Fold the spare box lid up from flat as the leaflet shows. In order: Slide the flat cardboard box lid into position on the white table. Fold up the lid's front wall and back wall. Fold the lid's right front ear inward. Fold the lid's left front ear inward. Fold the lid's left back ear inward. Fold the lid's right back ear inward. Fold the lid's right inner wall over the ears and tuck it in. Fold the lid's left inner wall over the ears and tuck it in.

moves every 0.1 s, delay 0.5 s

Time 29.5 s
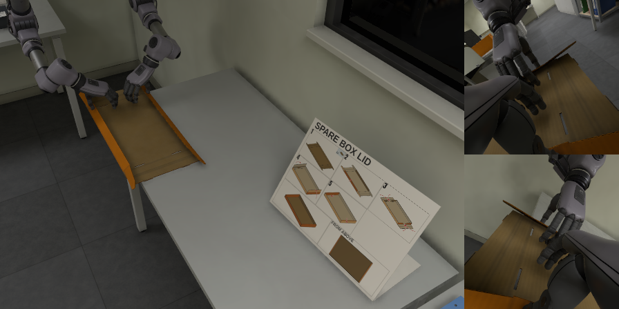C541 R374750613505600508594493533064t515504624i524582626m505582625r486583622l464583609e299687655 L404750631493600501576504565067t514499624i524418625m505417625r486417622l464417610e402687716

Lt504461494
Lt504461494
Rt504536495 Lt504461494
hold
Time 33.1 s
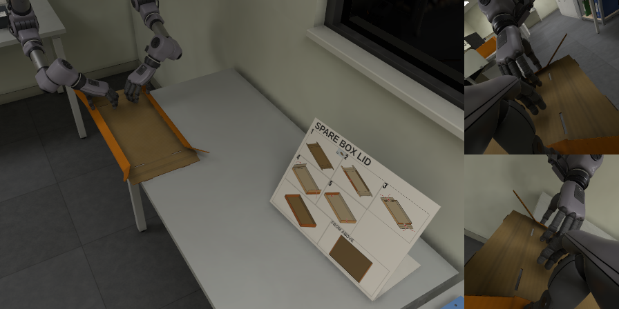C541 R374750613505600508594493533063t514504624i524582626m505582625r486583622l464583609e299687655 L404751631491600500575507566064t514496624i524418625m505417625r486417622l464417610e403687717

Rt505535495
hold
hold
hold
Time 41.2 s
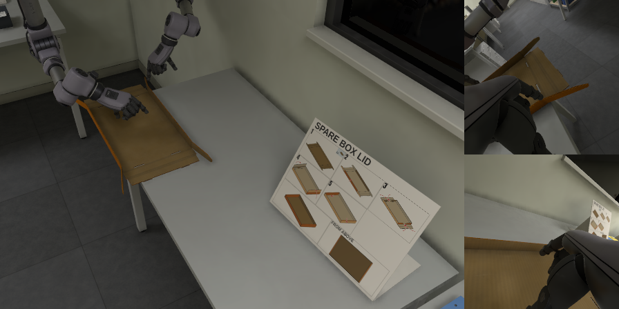C541 R408738580525595516596477485068t515491624i526603625m505544583r489541581l473538581e323699634 L427739653513599508584485552072t515512623i526395625m505457575r489460566l473463560e438674735

hold
hold
hold
hold
hold
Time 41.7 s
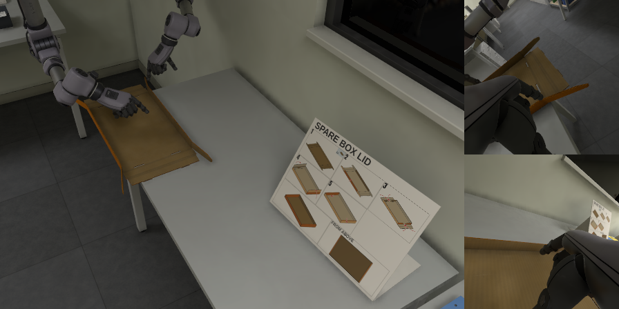C541 R408738580525595516596477485071t515488623i526605625m505544574r489540566l473538560e323699634 L427739653513599508584485552072t515512623i526395625m505457575r489460566l473463560e438674735

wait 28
R504512494502506499500 L503503508
R508524488504510497500 L506506516
R509527489504511496500 L508507521
R506523491503510496500 L507509519
R501518494502507496500 L503516512
R499513496501505497500 L497522505
R498508498500503498500 L483519500
R498508501500501499500 L470510497
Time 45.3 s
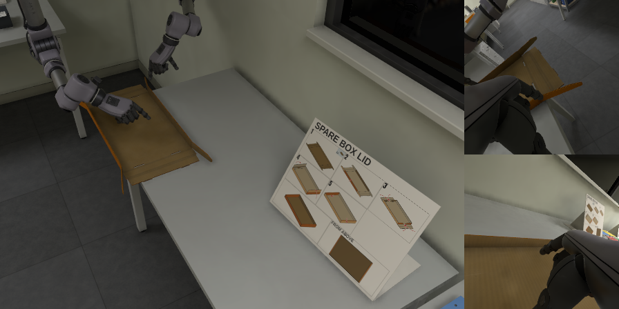C541 R411744577529594518594475476071t515488623i526605625m505544574r489540566l473538560e324699633 L428741657513599509584485552072t515512623i526395625m505457575r489460566l473463560e441670738

R498507503t496502501 L464503490
L467501481
Rt495502500 L475500471
L483499464
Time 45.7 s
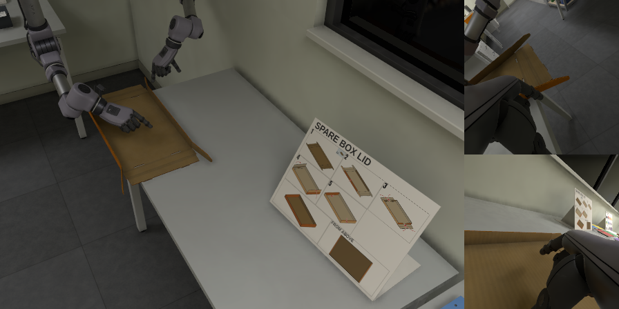C541 R412749574535592517590472466073t518486622i526605625m505544574r489540566l473538560e324699632 L428748661513599508584485552072t515512623i526395625m505457575r489460566l473463560e441667740

Rt495502500 L495499462
Rt494502500 L505500463
L516500471
Rt493502500 L523499478
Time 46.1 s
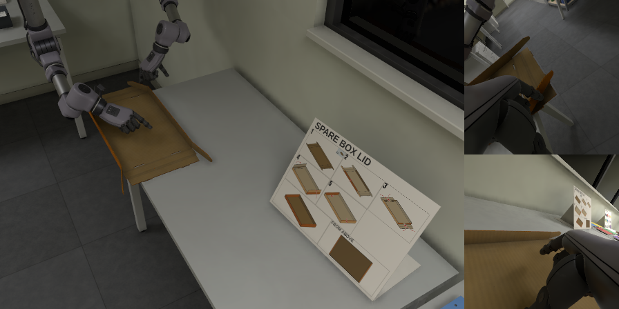C541 R412750574534592518590473465072t518487623i526605625m505544574r489540566l473538560e324699632 L415749655513599508584485552071t515512623i526396625m505457575r489460566l473463560e420674736

L525499487
Rt493503500 L522500493
Rt493505500 L516500498
Rt493506500 L510500500
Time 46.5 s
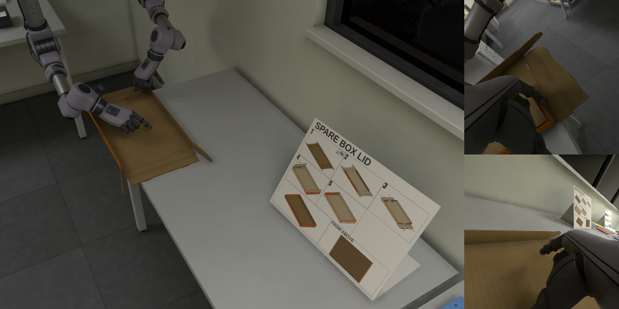C541 R412750574534592518590474465071t517488623i526605625m505544574r489540566l473538560e324699632 L414749640513599508584485552072t515512623i526395625m505457575r489460566l473463560e409685722

Rt492505500 L505500500
hold
hold
hold
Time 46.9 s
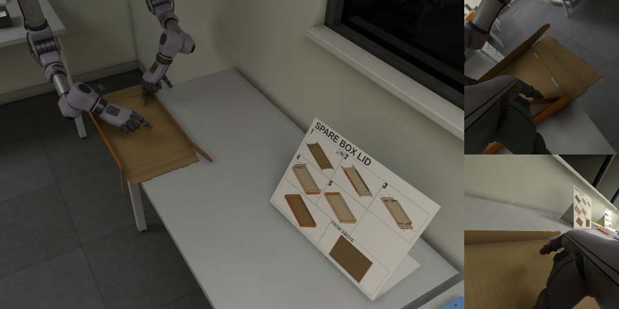C541 R412750574534592518590474465071t517488623i526605625m505544574r489540566l473538560e324699632 L424749635513599508584485552072t515512623i526395625m505457575r489460566l473463560e419690716

Rt491505501
Rt491505500
hold
Rt491506501
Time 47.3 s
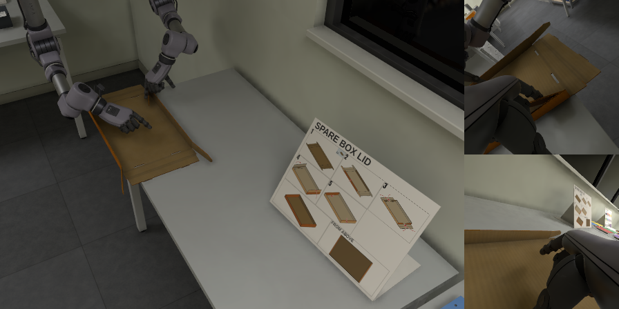C541 R411750574534592518590474465070t517489622i526605625m505544574r489540566l473538560e324699632 L426749635512599508584485552072t515512623i526395625m505457575r489460566l473463560e423690716

hold
Rt491505500
hold
hold
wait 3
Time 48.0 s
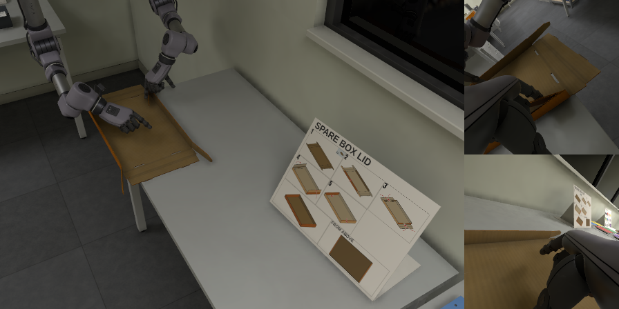C541 R412750575534592518590474465071t516488622i526605625m505544574r489540566l473538560e324699633 L426749635513599508584485552072t515512623i526395625m505457575r489460566l473463560e423690716

hold
hold
hold
hold
Rt491504500
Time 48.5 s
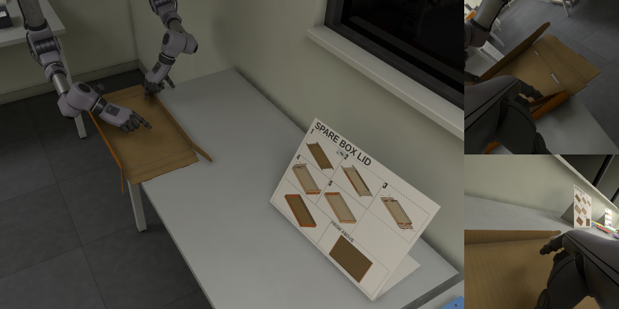C541 R411750575534592518590474464070t516489622i526605625m505544574r489540566l473538560e324699633 L425749635513599508584485552072t515512623i526395625m505457575r489460566l473463560e423690716

Li500501500
hold
hold
Rt490505500 Li500499500
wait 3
Li500501500
hold
L496499500
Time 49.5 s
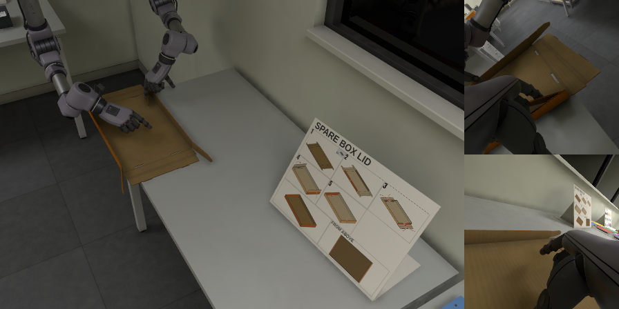C541 R411750575534592518590474464070t516489622i526605625m505544574r489540566l473538560e324699633 L426749635513599508584485552072t515512623i526395624m505457575r489460566l473463560e423690716

L487496501
L478488506
L472476512
L484474506500498500500
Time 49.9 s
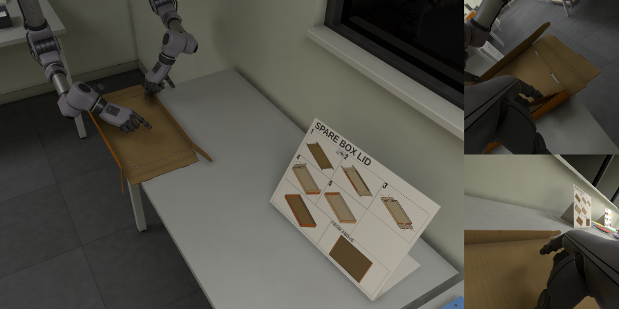C541 R411750575534592518590474464070t515489622i526605625m505544574r489540566l473538560e324699633 L426749635513599508584485552072t515512623i526395625m505457575r489460566l473463560e423690716

L511485484500494500500
Rt491504500 L535495463499491501500
L545500454499491502500
L545501454499491502500
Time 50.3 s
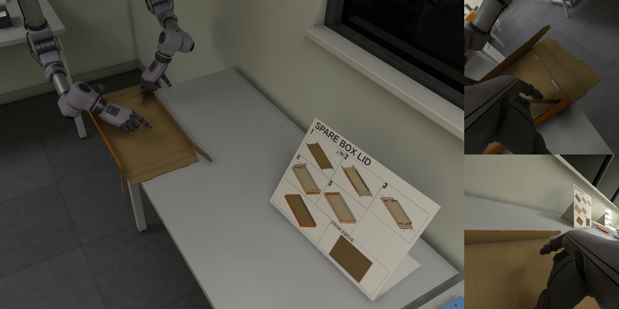C541 R411750575534592518590474464070t515489622i526605625m505544574r489540566l473538560e324699633 L421747636513599508584485552072t515512623i526395624m505457575r489460566l473463560e417689717

Rt492505500 L542501455499490501500
L542500456498490500500
L543500455498490500500
Rt492504500 L543500455498490500500
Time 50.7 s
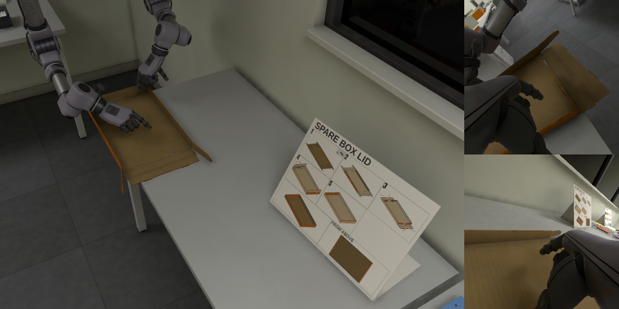C541 R411750575534592518590474464069t515489622i526605625m505544574r489540566l473538560e324699633 L422740631512599509580485558072t515512623i526395624m505457575r489460566l473463560e420691714

L542501455498491500500
L541501455498491500500
L541500455498490500500
L541500456498490500500
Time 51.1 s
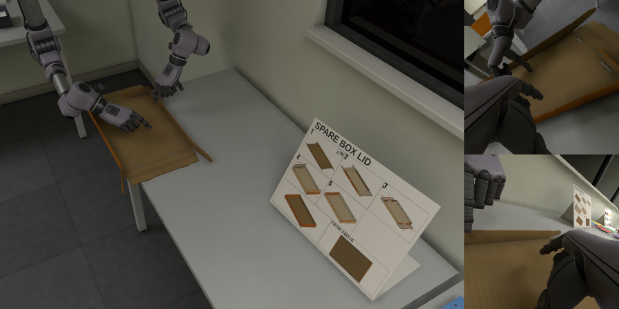C541 R411750575534592518590474464070t515489622i526605625m505544574r489540566l473538560e324699633 L440740613508599509572488568072t515512623i526395624m505457575r489460566l473463560e436696698

L542501454498490500500
L542501454498490500500
L541501454498490500500
L533508463499492500500
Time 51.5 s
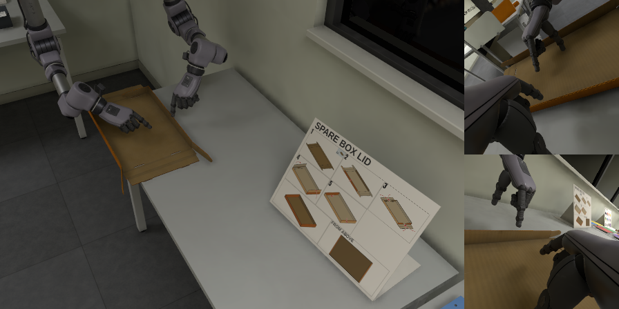C541 R411750575534592518590474464070t515489622i526605625m505544574r489540566l473538560e324699633 L458741594506600508562490578072t515512623i526395624m505457575r489460566l473463560e448697681

L518523478499496499500
L500529488
L486522482
L477510475
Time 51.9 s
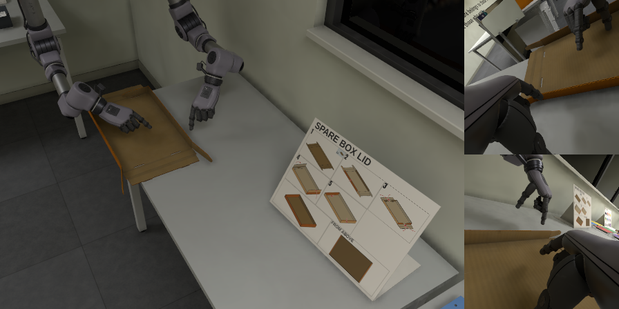C541 R411750575534592518590474464070t515489622i526605625m505544574r489540566l473538560e324699633 L476741576504600507550492586072t515512623i526395624m505457575r489460566l473463560e457693663

L470502477
L464501488
L460501498
L461501509
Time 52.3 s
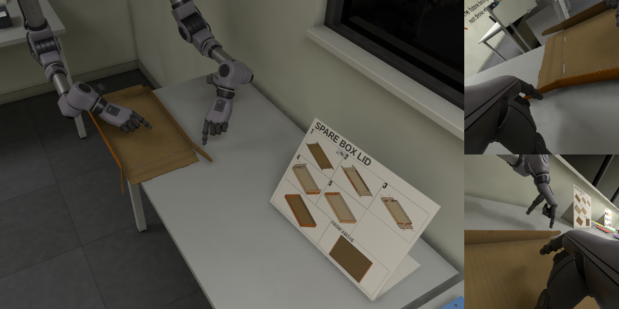C541 R411750575534592518590474464070t515489622i526605625m505544574r489540566l473538560e324699633 L484748565503600506544493590072t515512623i526395624m505457575r489460566l473463560e460689652

L466501518i500499500
L475500526
L486500530
L496501531
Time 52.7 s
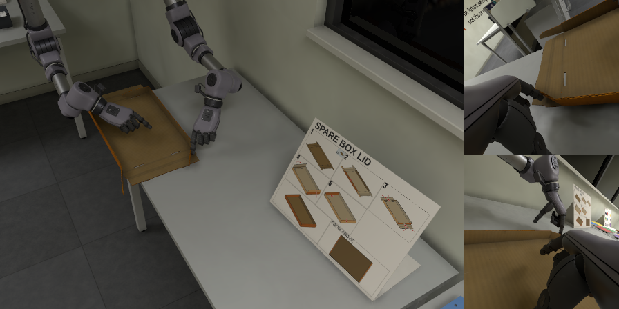C541 R411750575534592518590474464070t515489622i526605625m505544574r489540566l473538560e324699633 L473750556504600506544493589071t515512623i526396624m505457575r489460566l473463560e453690646

L503501527
L505500520i500501500
L506500512
L504500506
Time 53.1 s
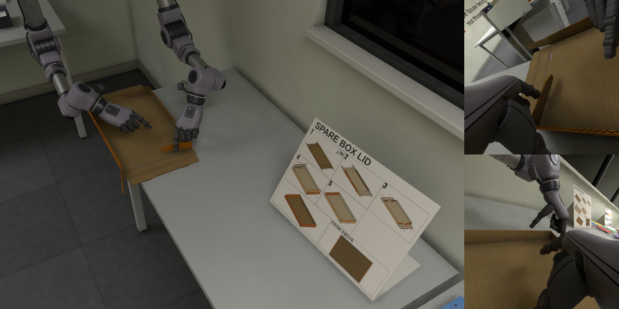C541 R411750575534592518590474464070t515489622i526605625m505544574r489540566l473538560e324699633 L459750563504600505544493590072t515512623i526394624m505457575r489460566l473463560e443696654

hold
hold
L500500500
hold
